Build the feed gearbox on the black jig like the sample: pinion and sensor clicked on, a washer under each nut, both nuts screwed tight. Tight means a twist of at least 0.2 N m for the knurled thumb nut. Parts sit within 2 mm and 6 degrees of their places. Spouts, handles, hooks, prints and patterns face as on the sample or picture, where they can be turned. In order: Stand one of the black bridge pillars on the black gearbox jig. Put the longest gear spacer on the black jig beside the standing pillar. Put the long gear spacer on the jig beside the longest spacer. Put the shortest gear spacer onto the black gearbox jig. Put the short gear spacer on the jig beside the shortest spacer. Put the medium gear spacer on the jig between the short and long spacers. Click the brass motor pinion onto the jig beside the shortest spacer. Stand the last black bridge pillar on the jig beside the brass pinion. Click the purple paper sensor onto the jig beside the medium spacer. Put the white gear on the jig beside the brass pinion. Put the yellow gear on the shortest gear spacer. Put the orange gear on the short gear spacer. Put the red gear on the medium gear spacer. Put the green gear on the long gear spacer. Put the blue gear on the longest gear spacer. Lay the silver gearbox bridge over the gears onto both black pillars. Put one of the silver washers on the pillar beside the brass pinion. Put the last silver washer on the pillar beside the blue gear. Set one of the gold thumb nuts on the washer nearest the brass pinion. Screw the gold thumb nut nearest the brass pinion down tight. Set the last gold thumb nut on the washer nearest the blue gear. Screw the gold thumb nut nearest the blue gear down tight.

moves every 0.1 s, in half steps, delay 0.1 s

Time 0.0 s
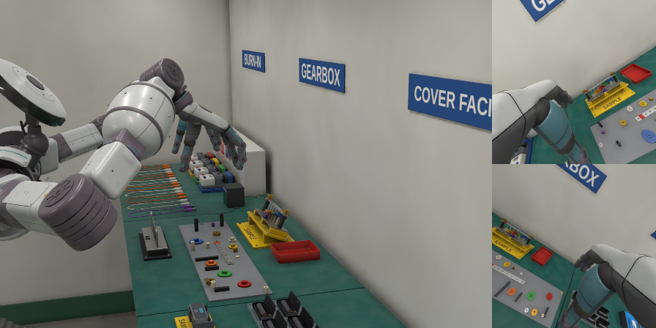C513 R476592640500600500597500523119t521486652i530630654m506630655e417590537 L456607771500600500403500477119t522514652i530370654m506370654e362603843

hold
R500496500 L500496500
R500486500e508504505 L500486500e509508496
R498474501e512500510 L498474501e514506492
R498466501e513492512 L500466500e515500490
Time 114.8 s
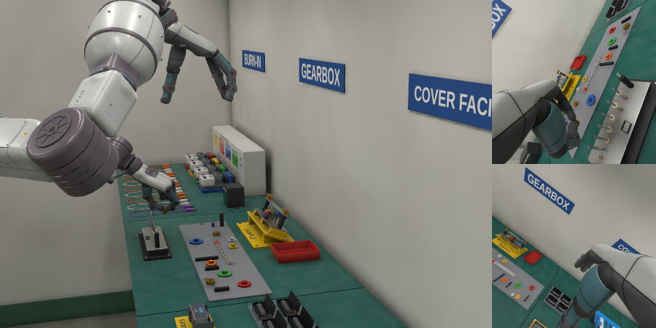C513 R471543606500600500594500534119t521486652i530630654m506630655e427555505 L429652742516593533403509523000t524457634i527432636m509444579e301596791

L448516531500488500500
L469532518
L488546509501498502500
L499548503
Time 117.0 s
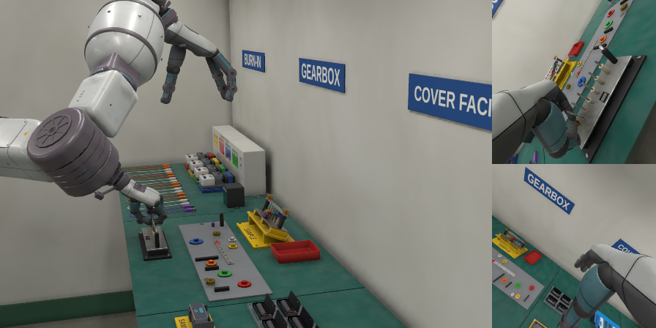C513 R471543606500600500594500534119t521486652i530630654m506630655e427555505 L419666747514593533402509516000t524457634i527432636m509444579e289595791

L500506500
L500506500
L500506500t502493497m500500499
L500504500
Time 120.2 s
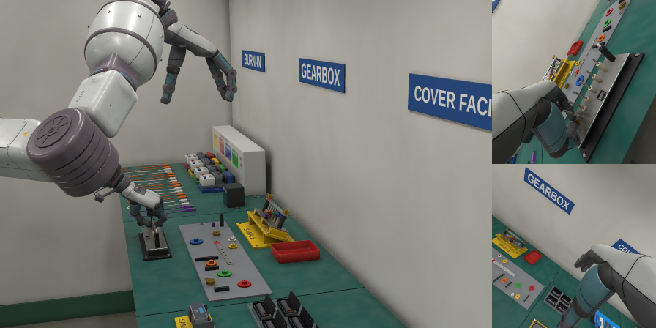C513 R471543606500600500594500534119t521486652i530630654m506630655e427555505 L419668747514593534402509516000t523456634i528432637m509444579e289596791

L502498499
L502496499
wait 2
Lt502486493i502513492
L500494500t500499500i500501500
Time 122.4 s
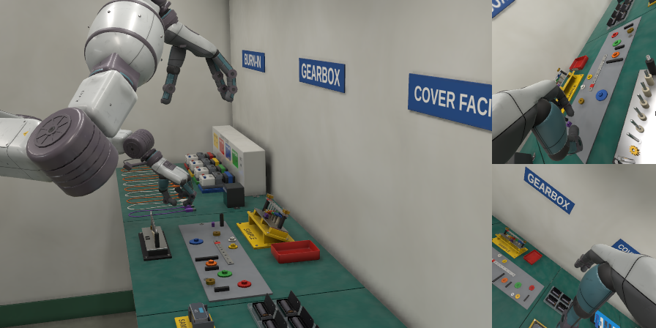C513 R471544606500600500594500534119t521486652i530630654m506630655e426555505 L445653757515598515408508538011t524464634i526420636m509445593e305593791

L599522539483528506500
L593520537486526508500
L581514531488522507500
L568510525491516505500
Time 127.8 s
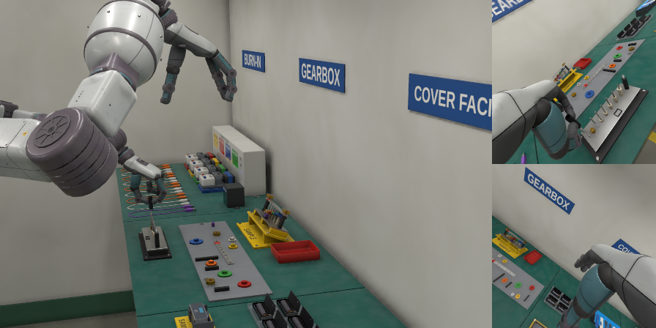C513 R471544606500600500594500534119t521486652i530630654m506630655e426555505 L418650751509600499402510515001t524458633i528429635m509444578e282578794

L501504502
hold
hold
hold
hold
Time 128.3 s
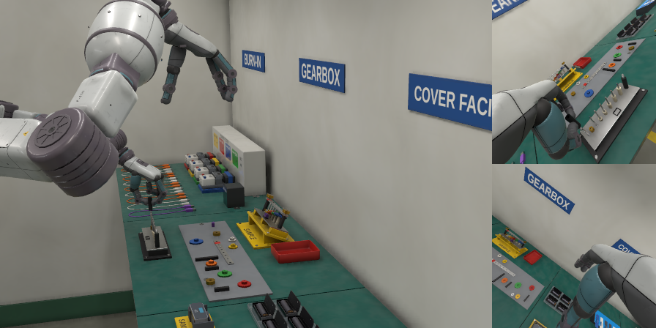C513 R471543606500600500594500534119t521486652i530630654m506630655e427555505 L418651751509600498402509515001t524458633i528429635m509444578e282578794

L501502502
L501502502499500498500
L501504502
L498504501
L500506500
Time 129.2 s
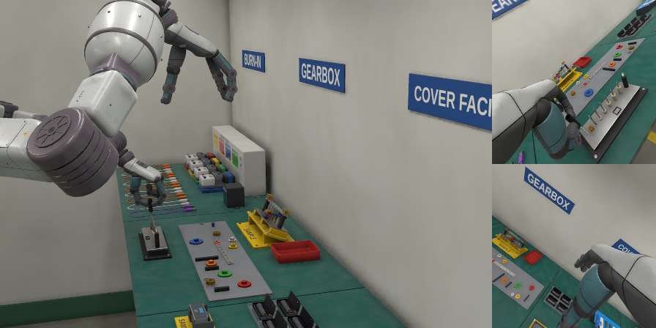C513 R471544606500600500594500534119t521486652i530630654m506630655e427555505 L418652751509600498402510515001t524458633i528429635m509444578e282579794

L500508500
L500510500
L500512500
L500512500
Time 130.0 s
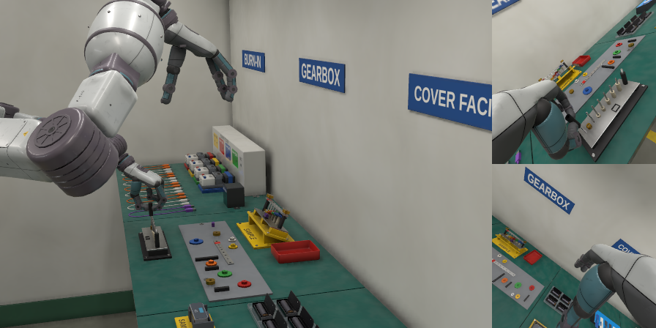C513 R471544606500600500594500534119t521486652i530630654m506630655e427555505 L418656752509600498402510515001t524458633i528429635m509444578e282580794

L500512500
L500512500
L500510500t502495498i500505498
L500510500
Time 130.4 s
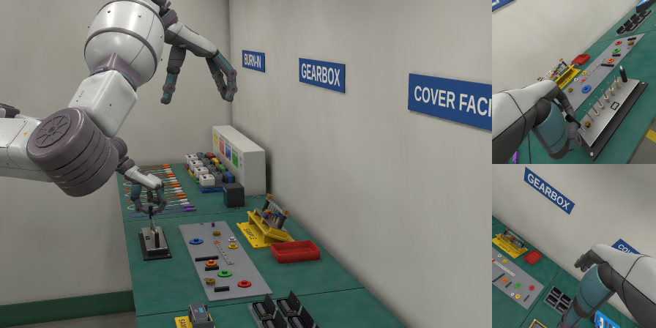C513 R471544606500600500594500534119t521486652i530630654m506630655e427555505 L418659752509600498402510515001t524458633i528429635m509444578e282581794

L500512500
L500512500
L500512500
L500510500
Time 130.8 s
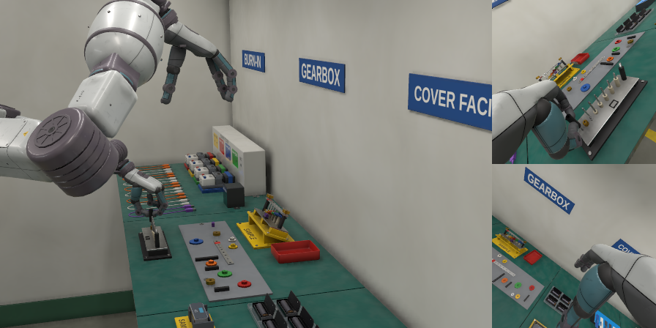C513 R471544606500600500594500534119t521486652i530630654m506630655e427555505 L418661751509600498402510515001t525458633i527429635m509444578e283582794

L500510500
L500512500
L500512500
L500512500
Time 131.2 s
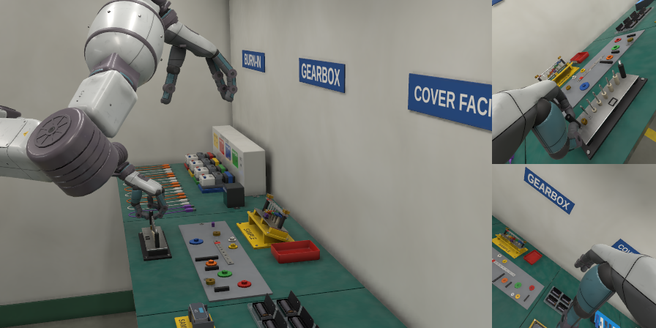C513 R471544606500600500594500534119t521486652i530630654m506630655e427555505 L418664751509600498402510515001t525458633i527429635m509444578e283583793

L500512500
L499512498
L500508500
L500506500
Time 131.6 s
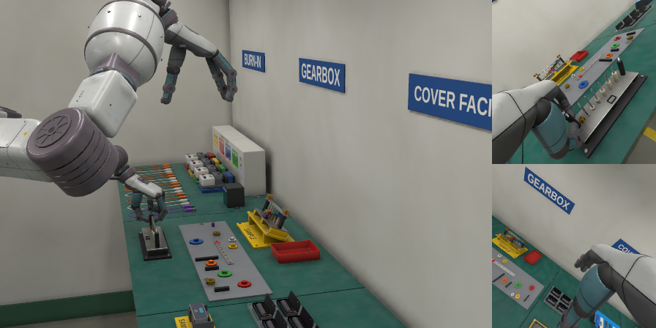C513 R471544606500600500594500534119t521486652i530630654m506630655e427555505 L418666751509600498402510515001t525458633i527429635m509444578e284584793

L500504500
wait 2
Lt500497499i500503499
L500500500t500500501i500501500
Lt500501500i500499500
L500498500
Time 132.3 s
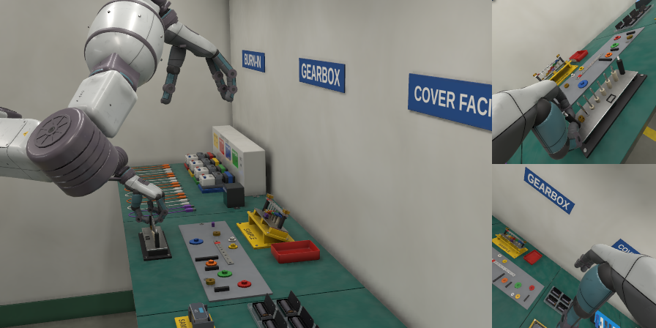C513 R471544606500600500594500534119t521486652i530630654m506630655e427555505 L418667751509600498402510515002t525459633i527429635m509444578e284585793

L500492500t500501499i500499499
L500482500t501501500i500499500
L500462500t500505500i499495500
L500446500
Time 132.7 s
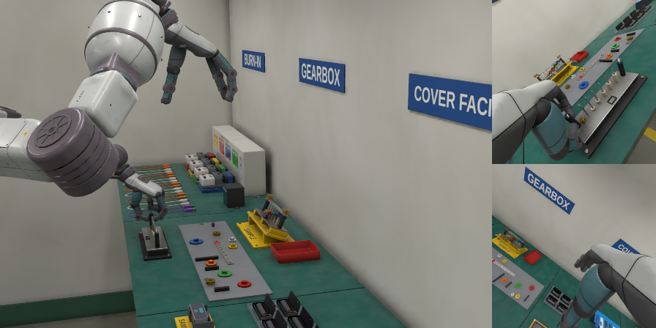C513 R471544606500600500594500534119t521486652i530630654m506630655e427555505 L418664751509600498402510515005t525460633i527427635m509444578e283584793

L503444501504504500500t500503500i500495500m500501504
L507448502510508503500t500499500i500498500m500501507
L519458504516514502500t499498500m500500507
L530470506520518503500m500500508e536504503
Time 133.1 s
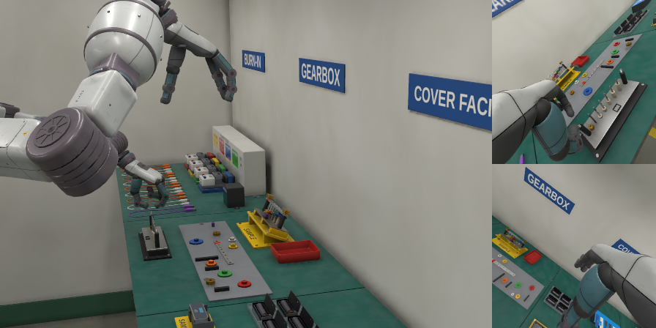C513 R471543606500600500594500534119t521486652i530630654m506630655e427555505 L419652752509600503402508520010t525463633i526422635m509445584e283580794

L540482508522520502500m500500507
L542486510524522501500m500501506
L538492509522518500500t500500501
L531498507517514500500
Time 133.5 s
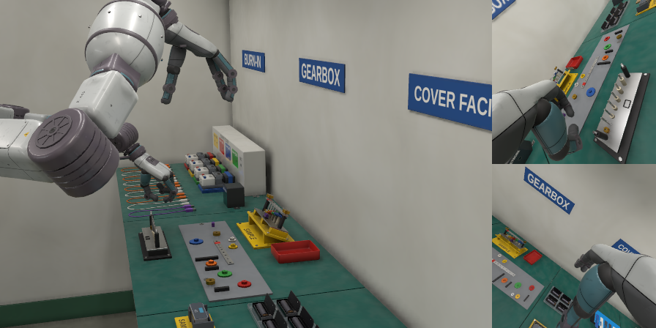C513 R471544606500600500594500534119t521486652i530630654m506630655e427555505 L427648755509598518406502535008t524462633i526422635m509446592e292583794

L524500506512510498500
L517500504508508499500
L508498503
hold
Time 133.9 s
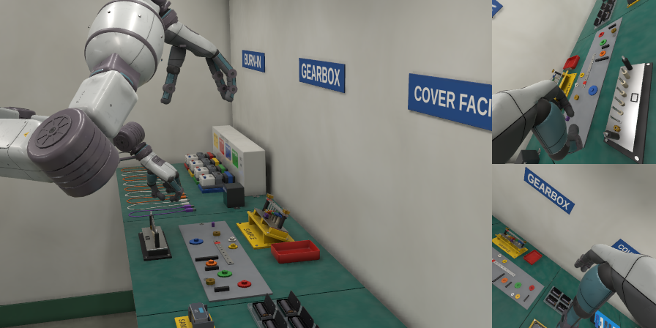C513 R471543606500600500594500534119t521486652i530630654m506630655e427555505 L432648756511596525409500542008t524462634i526422635m509446593e297585794

L500500500
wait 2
Lt500504505i498494507
Lt500517515i496479517
Lt500534519i496461517
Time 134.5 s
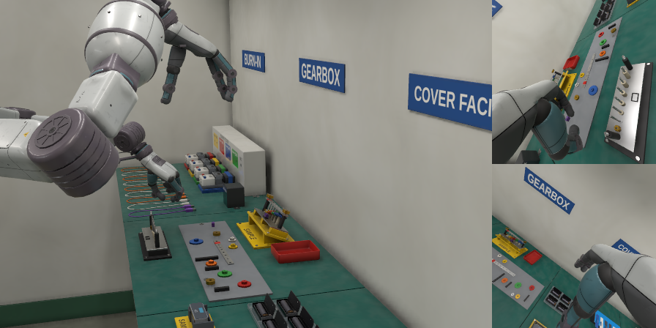C513 R471544606500600500594500534119t521486652i530630654m506630655e427555505 L432648756511596525409500542013t524465637i525417641m509446593e297585794

Lt501543512i498462509
Lt499533503i499473500
Lt497517498i500488498
Lt497506499
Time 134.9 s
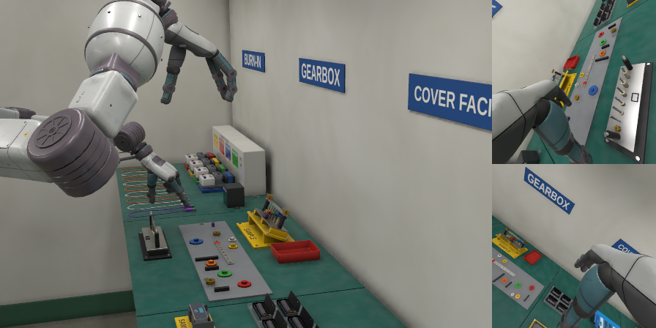C513 R471544606500600500594500534119t521486652i530630654m506630655e427555505 L432648756511596525409500542081t524510653i521373653m509446593e297585794

hold
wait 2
L504500500500502500500t500492501i500510502
L508500503500504500500t500488501i500513502
L513502506500508500500t500487501i500514501
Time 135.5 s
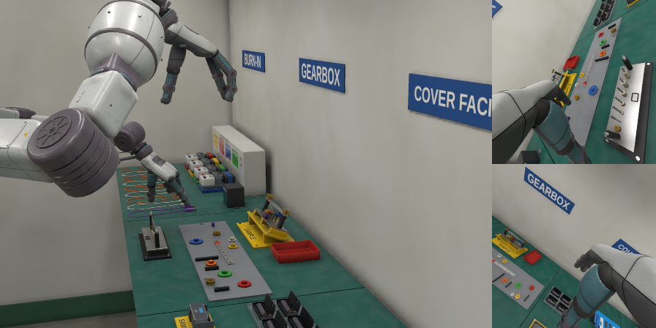C513 R471543606500600500594500534119t521486652i530630654m506630655e427555505 L432648756511596525409500542081t522511652i522373653m509446593e298585794

L517502506500512500500t500489500i500511500
L522504507500516500500t500490500i500510500
L525506510500520500500t500489500i500510500
L528508511499524498500t500489500i500511500
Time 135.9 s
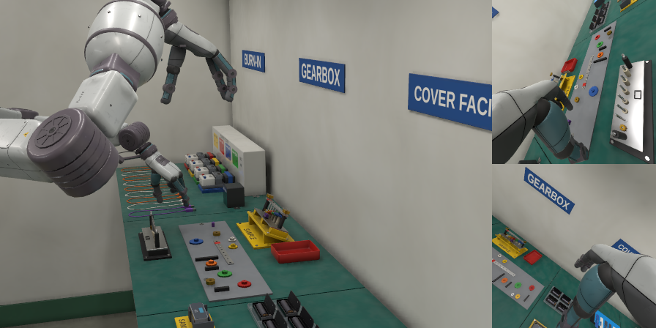C513 R471543606500600500594500534119t521486652i530630654m506630655e427555505 L436649757514596524413500550057t522496653i522391655m509446593e300586793

L528510511499526498500t500489500i500511500
L526510512502528499500t500490500i500511500
L528510511502528499500t500490500i501511500
L528510511500526500500t500491500i501511500
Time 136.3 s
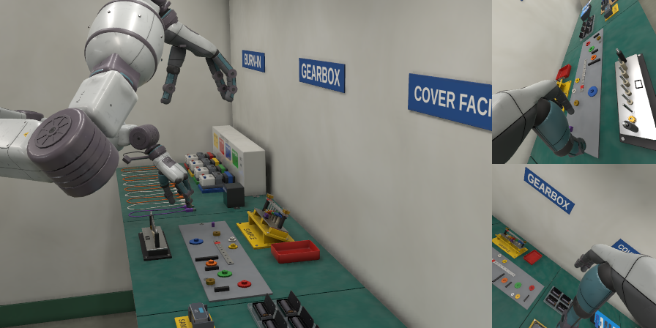C513 R471544606500600500594500534119t521486652i530630654m506630655e427555505 L442651760519596522425500566037t522482653i522405655m509446593e305588793

L526510512500526500500t500491500i501510500
L525510510499528498500t499491500i500505500
L523510510499528498500t500501500i500501500e533508492
L523512510500526500500t500498499i500505499m500500499
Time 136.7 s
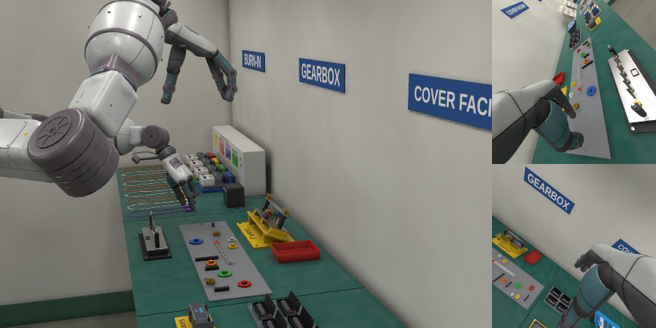C513 R471544606500600500594500534119t521486652i530630654m506630655e427555505 L448653762523596517439500580019t521471653i523417655m509446593e312592791

L525510510502526499500t500499500i500501500m499500500
L525512510500528500500t500495500i500501500
L528510511500528500500
L528510511502526499500t500499500i500501500
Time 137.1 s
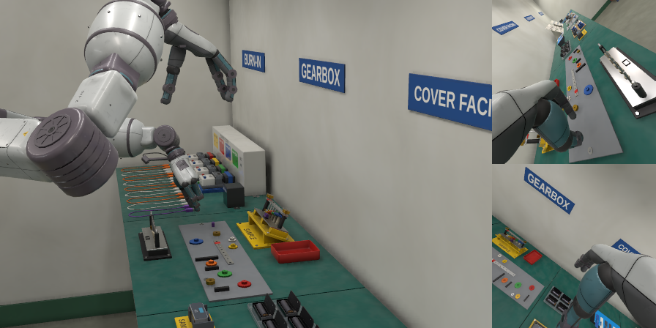C513 R471544606500600500594500534119t521486652i530630654m506630655e427555505 L453655764527595512457501590017t521469653i523419655m508446592e321594788

L528510511502526499500t501496499i501505499m500500499
L528510513500526500500t500498500i500500501m500499500
L528510513500526500500t500497500i500501500
L528508511502524499500t499501500i499498500m500500501
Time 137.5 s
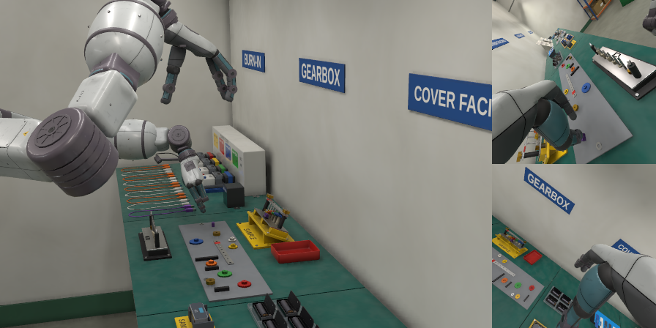C513 R471543606500600500594500534119t521486652i530630654m506630655e427555505 L459657767530595506476501597012t522465653i524421654m508446592e331598784

L527506509502520499500t500501500
L524506508500516500500t500501500
L520502507500514500500
L514502508502510499500
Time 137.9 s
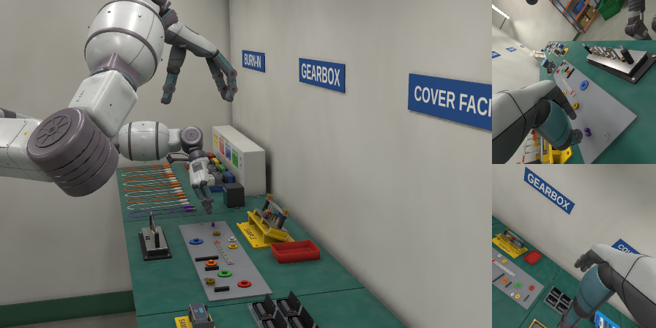C513 R471544606500600500594500534119t521486652i530630654m506630655e427555505 L465659769531595502492501600013t521466653i523419655m508446593e342599780

L510500505502506499500
hold
hold
hold
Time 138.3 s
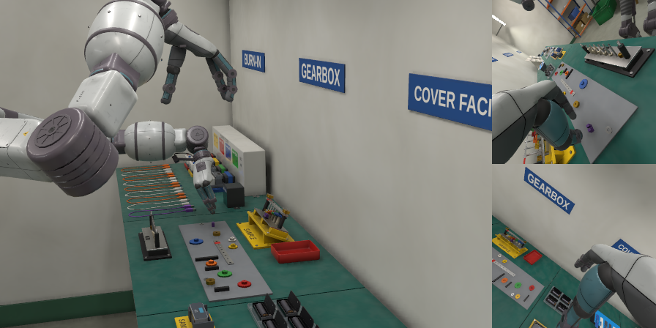C513 R471544606500600500594500534119t521486652i530630654m506630655e427555505 L468659770531595500497501600013t521466653i523419655m508446593e347599778

hold
hold
L500510500
L501520502e504500499
L501532502501498502500
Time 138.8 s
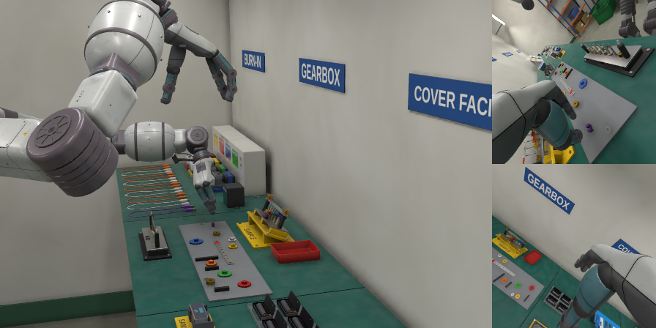C513 R471544606500600500594500534119t521486652i530630654m506630655e427555505 L467660770531595501497500600013t521466653i523419655m508446593e346599778

L501540502
L499544498
L500534500500498500500
L500524500
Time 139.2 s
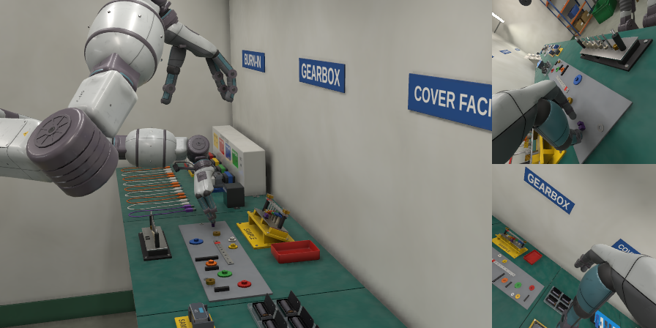C513 R471544606500600500594500534119t521486652i530630654m506630655e426555505 L468669770530595501496500600013t521466653i523419655m508446593e348601776

L500518500
L500508500502500499500
hold
hold
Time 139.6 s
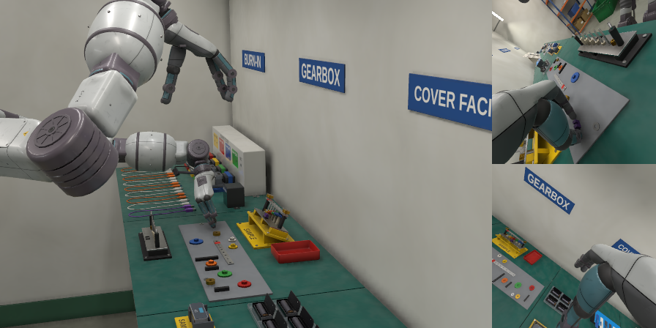C513 R471544606500600500594500534119t521486652i530630654m506630655e426555505 L468672770530595502495499600013t521466653i523419654m508446593e348603775

hold
Lt500499500
Lt500496500i500504500
hold
Lt500496500
Lt500497500i501504500
Lt500497500i501504500
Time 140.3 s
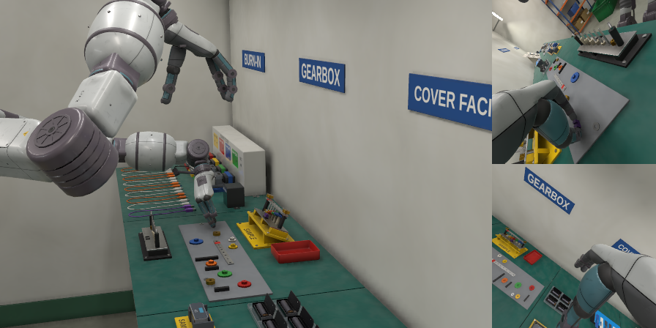C513 R471544606500600500594500534119t521486652i530630654m506630655e426555505 L467672770530595502495499600007t522462653i523423655m508446593e347603775

Lt500497500
Lt500499500i500501500
Lt500496499i500504499m500500498
Lt501492498i501508498m501501496
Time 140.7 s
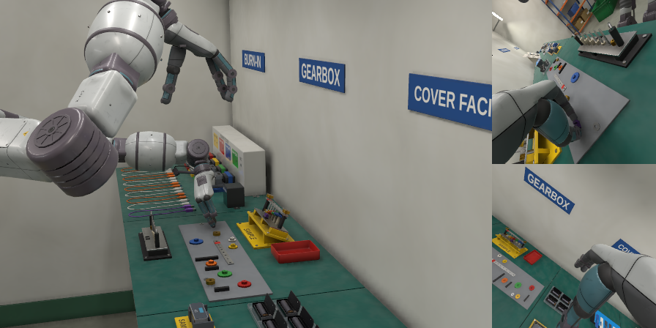C513 R471544606500600500594500534119t521486652i530630654m506630655e426555505 L468671770530595502495499600005t522460653i524424655m508446593e347603775

Li501509497
Lt501491498i502510497m500500496
Lm500500496
Lm500500496
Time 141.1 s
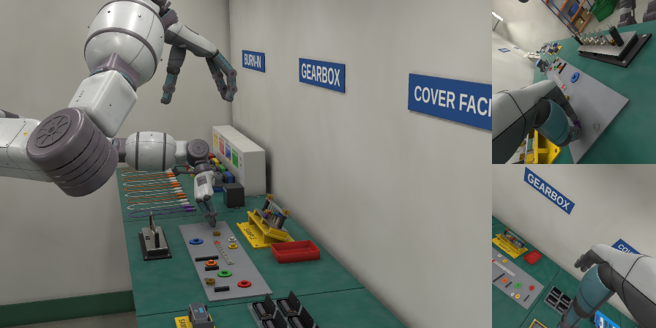C513 R471544606500600500594500534119t521486652i530630654m506630655e426555505 L467672770530595502495499600003t522460653i524426655m509446589e347603776

Lm500500496
L500500500
L500492500m500500496
L499484498
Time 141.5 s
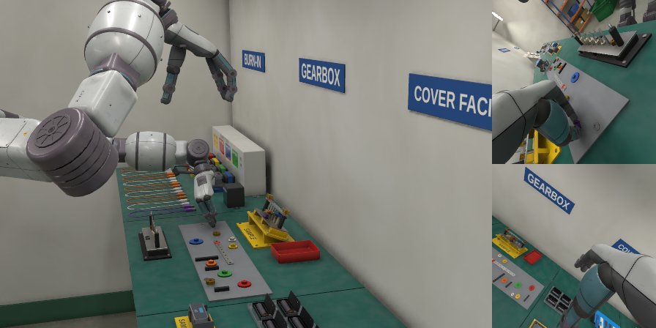C513 R471544606500600500594500534119t521486652i530630654m506630655e426555505 L468672770530595502495499600003t522459653i525426655m509446584e347603775

L493472494500498500500m500499497
L482466486501498497500
L467462474500496496500e448484533
L453462462500494496500m500499498
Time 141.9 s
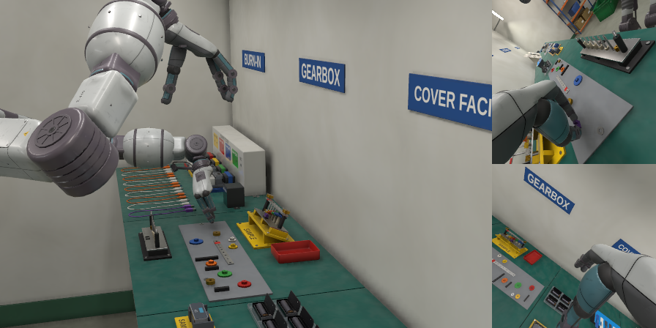C513 R471544606500600500594500534119t521486652i530630654m506630655e426555505 L466666768531595503494499600004t522459653i525426655m509445580e344601778

L443460451500492496500
L433462442502492495500
L429464437502490493500
L426468434502490493500e411474530
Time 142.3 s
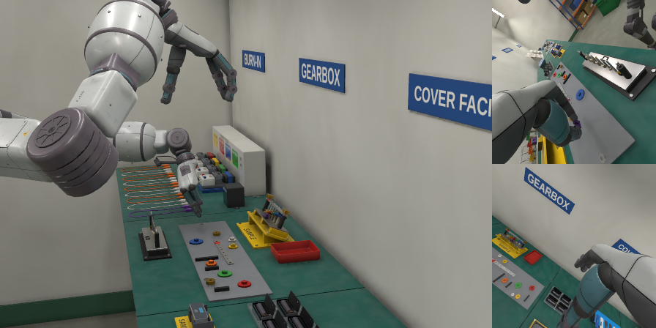C513 R471544606500600500594500534119t521486652i530630654m506630655e427555505 L454658758534594507489497599004t521459653i525426655m509444578e327598786

L423470433502490493500e418468527
L423474433502490493500e422468521
L422480431502490493500
L422482431502490493500
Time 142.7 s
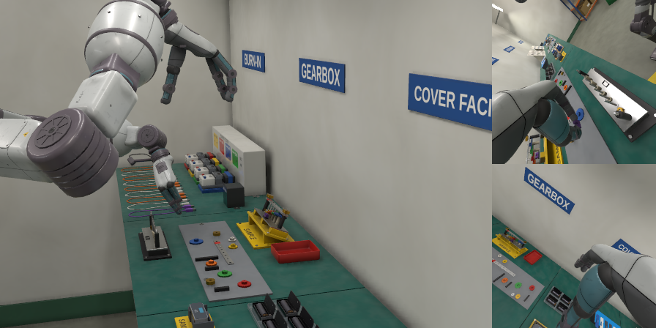C513 R471544606500600500594500534119t521486652i530630654m506630655e427555505 L438651744539591512480495598004t521459653i525426655m509444578e309591791

L422494431502492495500
L428502435502492495500
L441520448501494497500t502491498i500508498
L458536463499496498500
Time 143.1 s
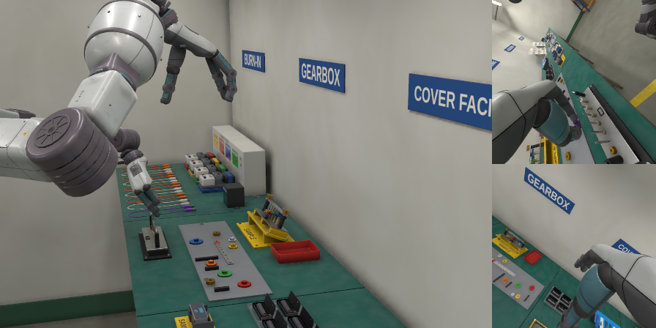C513 R471544606500600500594500534119t521486652i530630654m506630655e427555505 L421649728542589518472494596004t522459653i525426655m509444578e294586793

L480552482499498498500
L493560494e500516496
L500552500e506512498
L503534501500500500500
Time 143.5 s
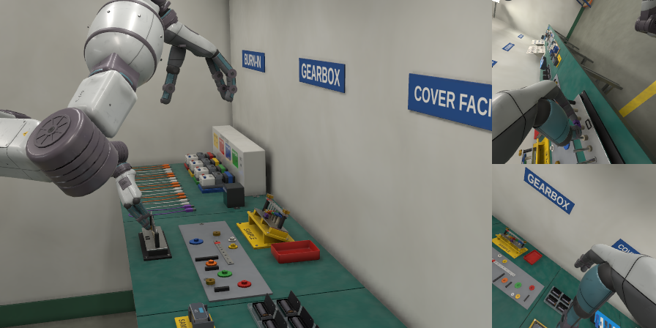C513 R471544606500600500594500534119t521486652i530630654m506630655e427555505 L416659724543589518471494596004t522459653i524425655m509444578e293589793

L500516500
L500506500
L500502500
hold
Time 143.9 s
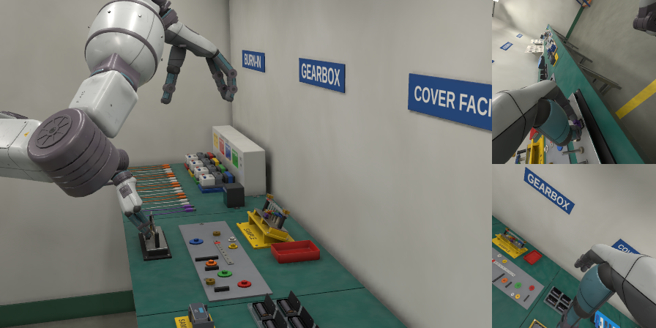C513 R471543606500600500594500534119t521486652i530630654m506630655e427555505 L417664724543589519471494596004t522459653i524425655m509444578e293590793

hold
hold
L498498501
hold
L498500501
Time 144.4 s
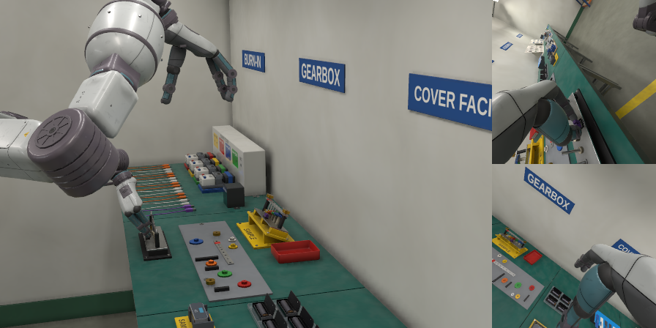C513 R471544606500600500594500534119t521486652i530630654m506630655e427555505 L416664724543589518471494596004t522459653i524425655m509444578e293590793

L500504500
hold
L500504500
L500506500
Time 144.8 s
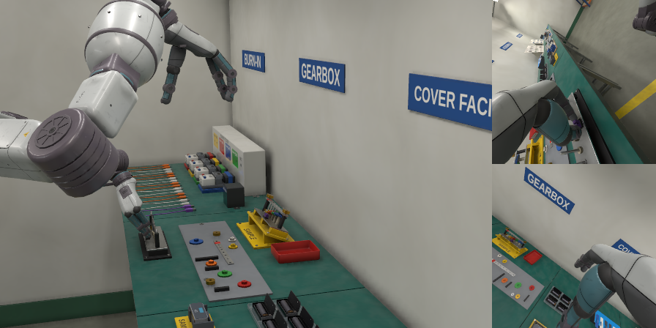C513 R471544606500600500594500534119t521486652i530630654m506630655e427555505 L416664724543589518471494596004t522459653i524425655m509444578e293590793

L500506500
L500498500
hold
hold
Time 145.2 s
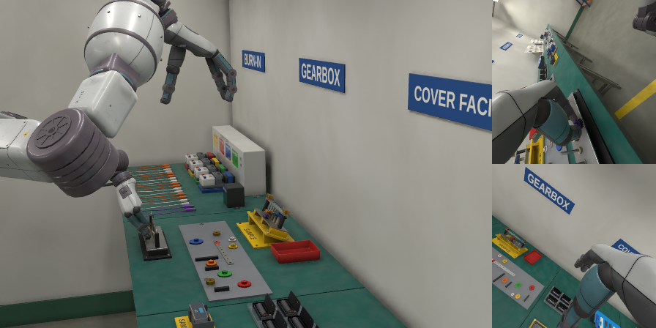C513 R471544606500600500594500534119t521486652i530630654m506630655e427555505 L416664724543589518471494596004t522459653i524425655m509444578e293590793

hold
hold
hold
L498500501
hold
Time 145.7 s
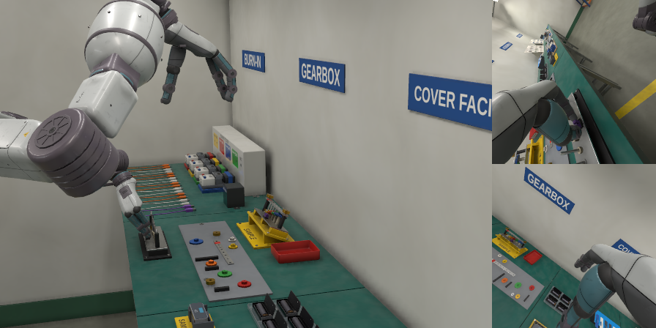C513 R471544606500600500594500534119t521486652i530630654m506630655e427555505 L416664724543589518471494596004t522459653i524425655m509444578e293590793

L497500499
L497500499
hold
L498502501
L500502500498500505500
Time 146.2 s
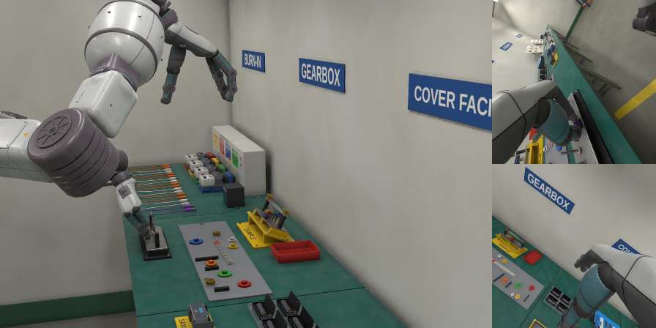C513 R471544606500600500594500534119t521486652i530630654m506630655e427555505 L416664724543589518471494596004t522459653i524425655m509444578e293590793

L503500501496500512500
L507500502496500519500
L509500501495500521500
L506500500496500519500
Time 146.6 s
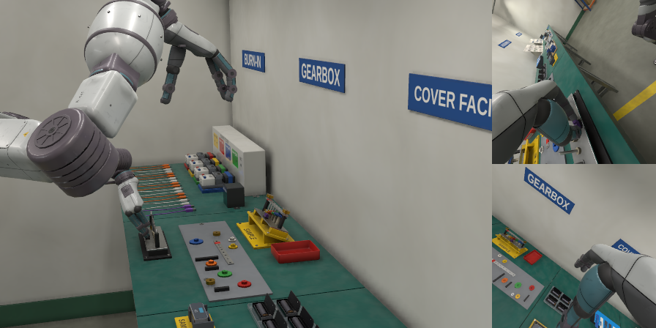C513 R471543606500600500594500534119t521486652i530630654m506630655e427555505 L416664724536592516471494596004t522459653i524425655m509444578e296591792

L504500499
L500502496
L500502496
L501502497497500499500
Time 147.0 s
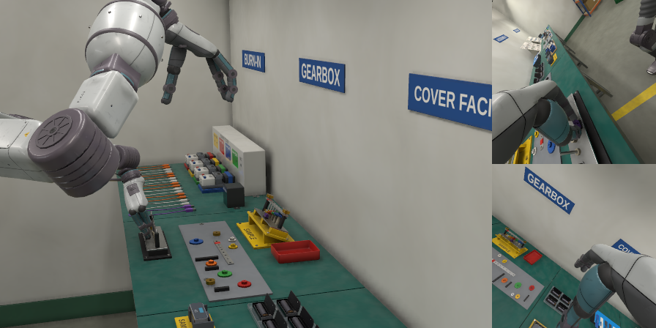C513 R471544606500600500594500534119t521486652i530630654m506630655e427555505 L417665724528595515472493596004t522459653i524425655m509444578e300592792

L500500500491500499500
L498500501488500496500
L499502503486500497500
L499502503489500498500
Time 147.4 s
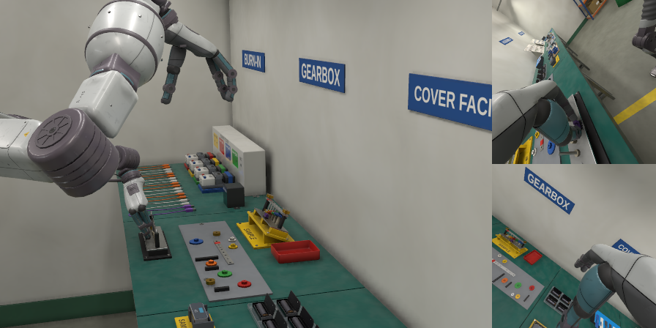C513 R471544606500600500594500534119t521486652i530630654m506630655e427555505 L417665724529595510472498596004t522460653i524426655m509444578e298592792

L499502503
L498502501497500499500
L500502500
hold
